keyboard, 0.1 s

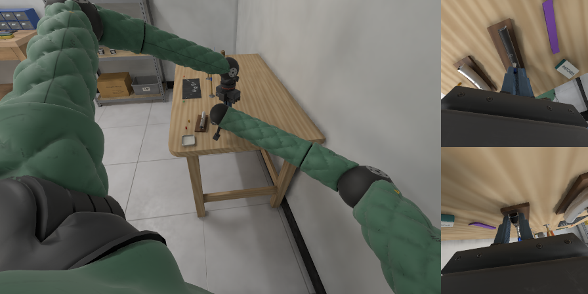R 29 571 750, 13 72 68, -98 0 19, 19. L 34 520 783, 1 100 0, 74 0 -67, 7. Camera 600, 0 70 72, 100 0 0

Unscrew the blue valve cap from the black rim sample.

R> x19 L> q12 x2
